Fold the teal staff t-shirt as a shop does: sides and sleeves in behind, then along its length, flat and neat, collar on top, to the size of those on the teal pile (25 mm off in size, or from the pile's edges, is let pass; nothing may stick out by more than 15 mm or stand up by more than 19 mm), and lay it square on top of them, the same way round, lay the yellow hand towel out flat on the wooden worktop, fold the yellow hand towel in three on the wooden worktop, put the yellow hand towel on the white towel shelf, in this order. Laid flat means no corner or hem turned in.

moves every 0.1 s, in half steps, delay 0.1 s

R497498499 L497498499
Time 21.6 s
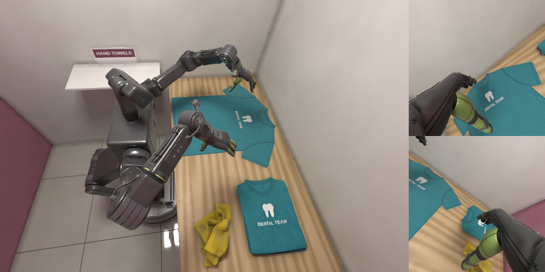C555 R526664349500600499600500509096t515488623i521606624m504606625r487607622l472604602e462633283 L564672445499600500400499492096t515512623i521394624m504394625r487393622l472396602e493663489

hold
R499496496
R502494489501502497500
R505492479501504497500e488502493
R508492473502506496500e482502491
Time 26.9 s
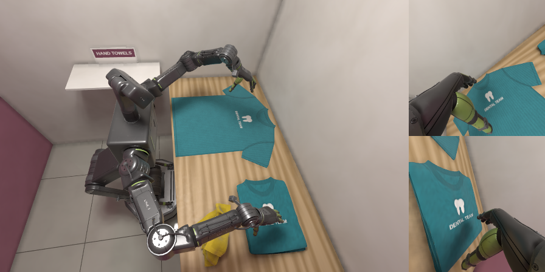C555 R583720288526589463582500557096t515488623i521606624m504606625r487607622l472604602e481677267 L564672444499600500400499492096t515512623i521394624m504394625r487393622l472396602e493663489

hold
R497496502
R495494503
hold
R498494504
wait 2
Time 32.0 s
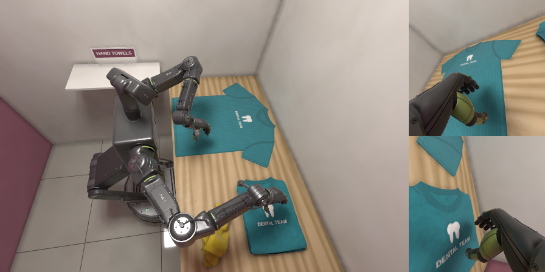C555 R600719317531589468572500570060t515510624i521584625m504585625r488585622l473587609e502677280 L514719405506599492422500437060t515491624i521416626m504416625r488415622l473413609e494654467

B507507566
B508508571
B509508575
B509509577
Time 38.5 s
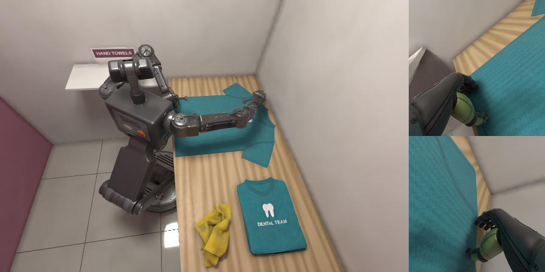C555 R621750505545589509490495599060t514509625i521584625m504585625r488585622l473587609e564693416 L472751483509600502501502400060t515491624i521416626m504416625r488415622l473413609e428672511

R499506498498500501500t505500500
L499504498
hold
hold
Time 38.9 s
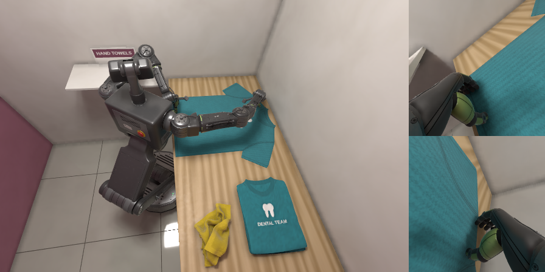C555 R621750505545589508490496599060t515509624i521584625m504585625r488585622l473587609e564693416 L472751483509600502501502400060t515491624i521416626m503416625r488415622l473413609e428672511

R498508497
hold
Rt505500500 Lm499500500
hold
Ri501500500
hold
Rt503501500r500496500l500495500 L497506499t501499500r500505500l500505500
Rt501510500i500495500m500498500r500494500l500494500 Lt501490500i500504500m501503500r500506500l500506500
Rt502519499i500490500m500495500 L497504499t502480498i500509499m501505500
Rt502525496i500487499m500493499l500498500 Lt502474496i500513498m501507499r500503500l500502500
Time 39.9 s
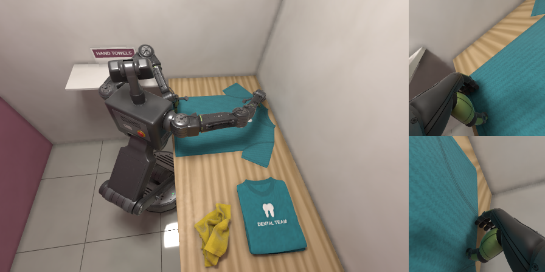C555 R621751505545589508490496599057t514512624i521584625m504584625r488581622l473582609e564693416 L472752482509600501501501400056t515488624i521418626m504416625r488419622l473418609e428672511

Rt503523495i500486498m500492499r500496500l500497500 Lt501477496i500512498m500508499r500505500l500504500
Rt501511498i500488499m500493500r500493500l500493500 Lt500490498i500507499m500508499r500508500l500507500
Rt500500501i501492500r500492500l500492500 Lt500501501m500507501r500509500l500509500
R498508494t499495502i501496500m500496500r500493500l500493500 L498504497t499505502i500501501r500508500l500507500
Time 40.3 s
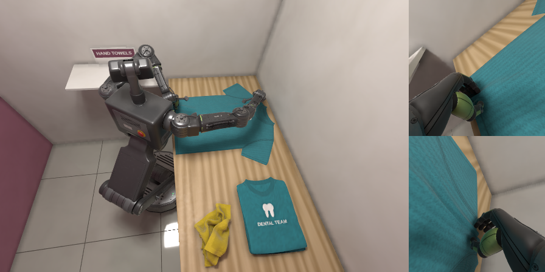C555 R621751505545589509490495599024t516534621i520572625m504574625r488573622l473575609e564693416 L472752483509600502501502400022t516466621i521431624m504426624r488427622l472425609e428672511

Rt500495502i501496500m500497500r500494500l500494500 Lt499506502i500500501m500503501l500505500
Rt500495501i501497500 Lt499505502i500499501r500504500l500503500
Rt500495501i501498500 L497506499497500499500t500505501l500502500
Rt500494501i501500500m500502500r500502500l500502500 Lt500507501i500497500m500500501r500499500l500499500
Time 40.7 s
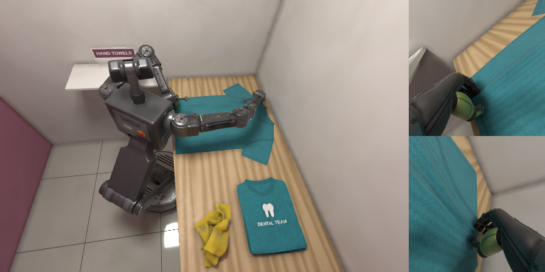C555 R621751505545589509490495599027t515530623i520572625m504571624r488568622l472570609e564693416 L472752483509600502501502400025t516469623i521431625m504428624r488432622l472430609e428672511

Rt500490502i501503501m500505501r500507500l500508500 L498506497t499511501i500494500m500496501r500493500l500493500
Rt500488502i501505501m500507501r500511500l500510500 L498504497t499514501i500492500m500493501r500489500l500490500
Rt500489501i501506501l500509500 Lt499513501i500493500r500490500l500491500
Rt501490500i501506500 Lt500512501m499493501r500492500
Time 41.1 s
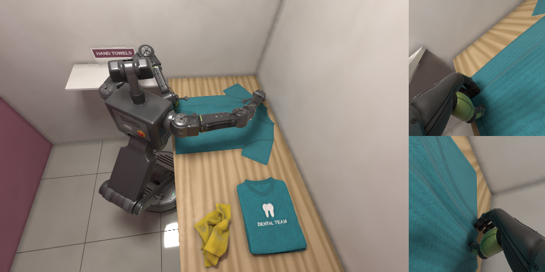C555 R621750505545589509490495599040t514521624i520574625m504577625r488576622l472578609e564693416 L472752483509600502501501400038t515478623i521425625m505425624r488425622l472423609e428672511

Rt502492500i501506500 Lt500510501r500497500
Ri501507500 Lt500509501i500499501m499495502l500499500
Rt502498500i501504501m500498500r500498500l500498500 Lt500502501m500498501r500505500l500504500
Rt502505500i501499501r500493500l500493500 Lt500492499i500503500m500501500r500507500l500505500
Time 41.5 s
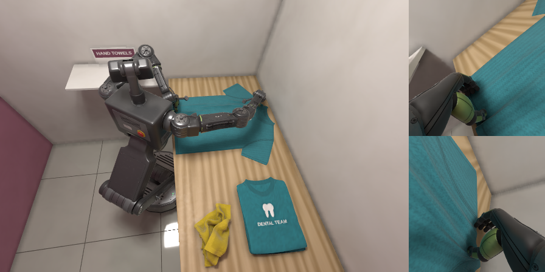C555 R621751505545589509490495599049t514514624i521577625m504578625r488579622l472581609e564693416 L472751483509600501501501400049t515486624i521421626m504422625r488421622l472420609e428672511

Rt502514499i500494500m500497499 Lt501482498i500508499m500503500
R499508498t503522497i500489499m500496499 Lt502473494i500512498m500506499
Rt503527493i500485497m500493498r500498500l500498500 L497504499t502472492i500514497m500508498l500502500
Rt502519495i500486498m500493499r500497500l500497500 Lt501483495i500510498m500508499r500504500l500504500
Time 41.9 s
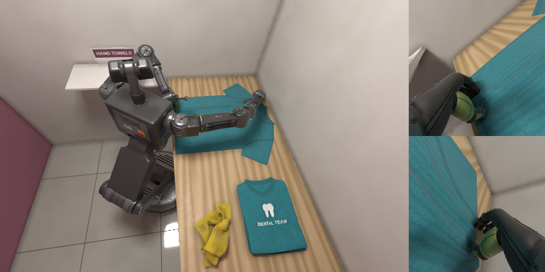C555 R621751505545589509490495599030t515529623i520573625m504574625r488572622l472574609e564693416 L472752483509600501501501400023t516466621i521431624m504425624r488427622l472424609e428672511

R498508494t500506499i501491499r500495500l500495500 Lt500496499i500504499r500505500l500505500
Rt499496502i501497500m500497500r500494500l500494500 L498504497t499506503i500499501m500502501r500503500l500503500
R498508494t499492504i501499501m500498501r500494500l500494500 Lt498516505i500494502m500499502r500499500l500499500
R498510494t499493503r500495500l500495500 L497504499t498520505i500492502m500497502r500497500l500496500
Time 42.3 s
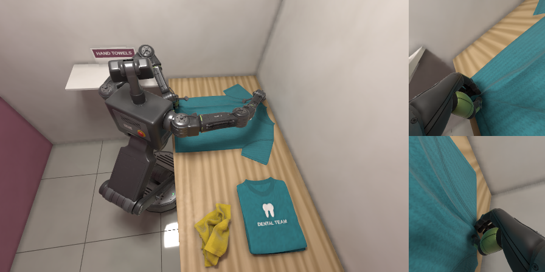C555 R621751505545589509490495599013t516539621i520565624m504568624r488567622l472569609e564693416 L472752483509600502501502400011t517459620i521436623m504431623r488430621l472429609e428672511

Rt500494502i500500501 Lt499517504i500493502r500497500
Rm500499500r500497500l500497500 Lt499512502i500495501m500496502r499497500
Rt500497501 Lt500511502i500496501m500496502
Rt500497501 Lt500511501m500496502
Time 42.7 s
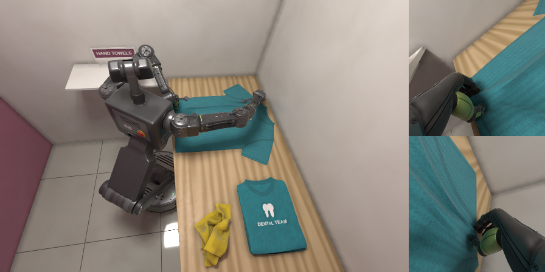C555 R621751505545589509490495599019t515532623i520565625m504567625r488562622l472564609e564694416 L472752483509600502501502400029t515474623i521429625m504429624r488427621l472425609e428672511

Lt500504501i500499500m500497501r500504500l500504500
Rt500497501i501501501m500501501r500502500l500502500 L499506498t500503501i500502500m500500501r500502500l500502500
Rt500494501i501504501m500503501r500506500l500506500 L499504498t500496500i500504500r500506500l500506500
R499510496t500493501i501505501m500504501r500509500l500509500 Lt501488498i500507499m500502500
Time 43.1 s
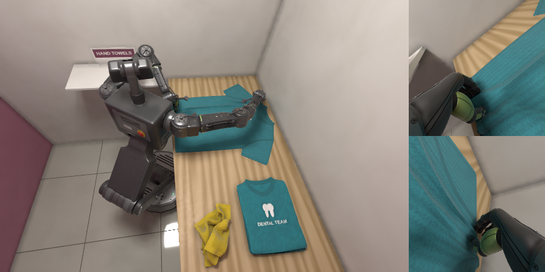C555 R621750505545589509490495599022t515530624i520565625m504568625r488563622l472565609e564694416 L472751483509600501501501400033t515477624i521429626m504429625r487430621l472428609e428672511

Rt500493500i501506500m500503500 Lt501481495i500511497m500505499r500505500
R499510496t501494500i501506501 Lt501487497i500507498m500504499l501503500
Rt501495500i501507501 L497504499t500497499i500503499m500503500r500503500l501503500
R498508497i501507502 Lt499505502i500499501r500503500l500503500
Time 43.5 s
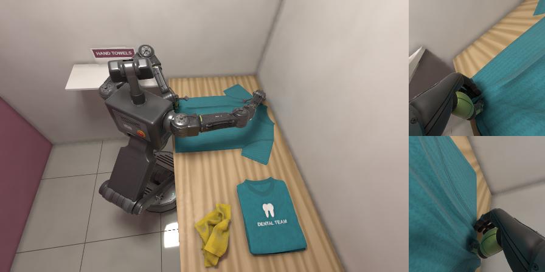C555 R621751505545589509490495599030t514524624i521567624m504570625r488570622l472572609e564693416 L472752483509600502501501400011t516462621i521438623m504433624r487435621l473433609e428672511

Rt501497501i501508502 L496504498t499506502i500498501l500502500
Lt499506502i500498501m500500501l500502500
Ri501508501 L497506499r500502500
Rt502499500 Lt500504501
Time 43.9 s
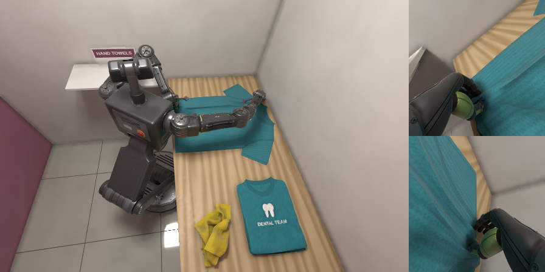C555 R621750504545589509490495599033t514522625i521569625m504570625r488570622l472572609e564693416 L472752483509600502501502400017t515466623i521436624m504434624r487437621l473436609e428672511

Rt501501500i501503501r500496500l500496500 Lt500504501
Rt501510498i500495499m500498499r500494500l500494500 Lt500505501i500498500r500499500l500499500
R497508499t502519495i500490498m500495498 L498504497t500506502i500497501m500498502r500496500l500496500
Rt503528491i500485496m500493498 Lt499507502i500496501r500494500l500494500
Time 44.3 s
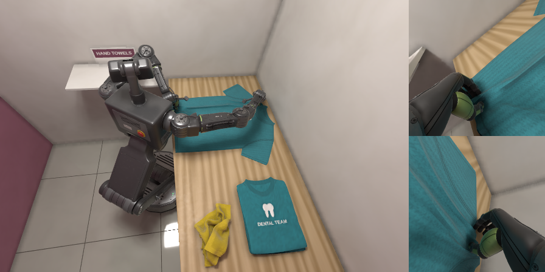C555 R621750505545589509490495599023t515530623i520568625m504569624r488565622l472567609e564693416 L472752483509600502501501400019t516468623i521435625m504434624r487437621l473435609e428672511

Rt503525491i500485496m500493498 Lt499504501i500498500r500499500l500499500
Rt502518493i500487497m500493499r500498500l501498500 L496506498t499505501i500500501m500500501r500498500l500499500
R498506494r500497500l501497500 Lt499503501m500499501r500503500l500503500
R499508496i500488497m500495499r500496500l500496500 L497504499t500492498i500504499m500501500r500503500l500503500
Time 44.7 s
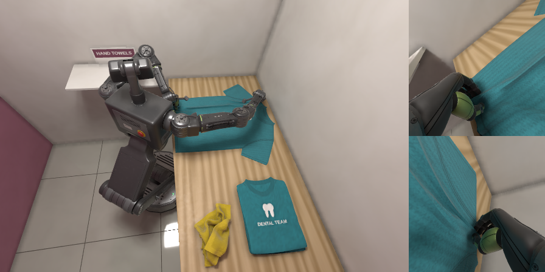C555 R621751505545589509490495599002t516544619i520561624m504562623r488563622l473565609e564693416 L472752483509600502501502400021t515470624i521434626m504434624r487434621l472432609e428672511

Rt501508497i500489497m500496499r500496500l500496500 Lt501481494i500510497m500504499r500504500l500504500
Rt500503499i500492498m500498500r500496500l500496500 Lt502477492i499512496m500506499
Rt500501500i500494499 Lt502480492i499511496m500506498r500502500l500502500
R500510493t500500501r500498500l500498500 L498504497t502483492i499511496m500506498r500502500l500502500
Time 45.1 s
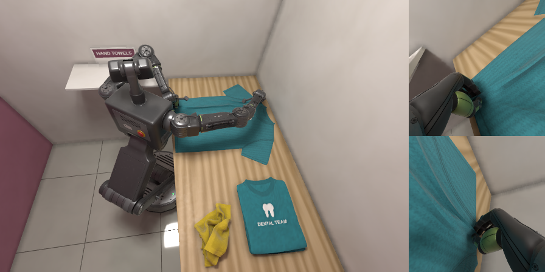C555 R621750505545589509490495599003t516543620i521560624m504561624r488558622l473560609e564694416 L472752483509600501501501400001t516455620i520441624m504438623r487438621l472436609e428672511

Rt500499501i500496499m500499500 Lt502486494i500510497m500505499r500502500l500502500
R500510493t500498501i500497499r500499500l500499500 L499504498t502489496i500508498m500503500l500502500
Rt499500500i500496499r500499500l500499500 Lt502487494i500511497m500505500r500502501l500502500
Rt500507498i500493499m500498500 Lr500502501l500502500
Rt502516494i500488497m500495499 Lt502483492i500513496m500506499r500502500l500502500
